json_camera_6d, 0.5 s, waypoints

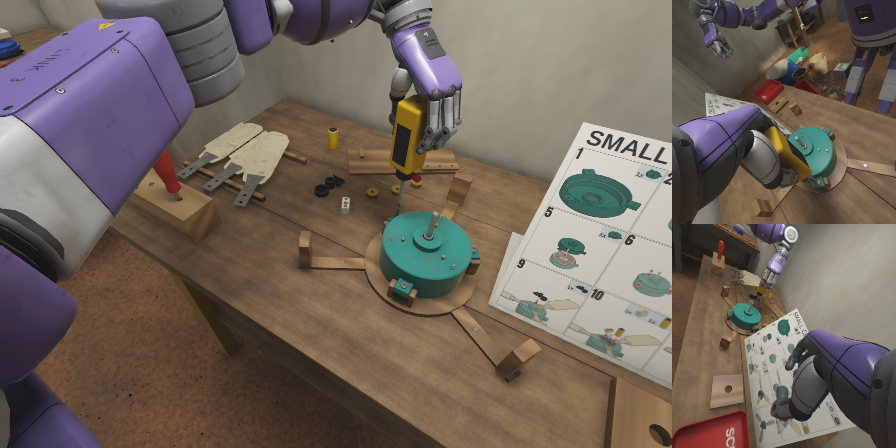R 478 75 160, 0 68 73, -34 -69 64, 16, tips 17 25 106, 17 69 108, 6 44 74, -10 40 66. L 112 -129 479, -3 69 72, -61 -58 53, 36, tips 16 -20 125, 21 -71 125, 4 -71 125, -12 -66 122. Base. Head 32 47. Camera 490, 0 -68 -73
{"right": {"position": [0.478, 0.075, 0.160], "rotation": [-0.939, 0.252, -0.234, -0.344, -0.689, 0.638], "gripper": 0.016, "thumb": [0.017, 0.025, 0.106], "index": [0.017, 0.069, 0.108], "middle": [0.006, 0.044, 0.074], "ring": [-0.010, 0.040, 0.066]}, "left": {"position": [0.112, -0.129, 0.479], "rotation": [-0.789, 0.424, -0.444, -0.613, -0.584, 0.532], "gripper": 0.036, "thumb": [0.016, -0.020, 0.125], "index": [0.021, -0.071, 0.125], "middle": [0.004, -0.071, 0.125], "ring": [-0.012, -0.066, 0.122]}, "base": [0.000, 0.000, 0.000], "head": [0.564, 0.819]}

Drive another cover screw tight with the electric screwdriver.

{"right": {"position": [0.477, 0.075, 0.161], "rotation": [-0.939, 0.252, -0.233, -0.344, -0.689, 0.638], "gripper": 0.016, "thumb": [0.017, 0.025, 0.106], "index": [0.017, 0.069, 0.108], "middle": [0.006, 0.043, 0.074], "ring": [-0.010, 0.040, 0.066]}, "left": {"position": [0.114, -0.130, 0.478], "rotation": [0.118, 0.696, -0.708, -0.993, 0.081, -0.086], "gripper": 0.021, "thumb": [0.017, -0.049, 0.117], "index": [0.020, -0.054, 0.121], "middle": [0.004, -0.062, 0.122], "ring": [-0.012, -0.064, 0.121]}, "base": [0.000, 0.000, 0.000], "head": [0.563, 0.819]}
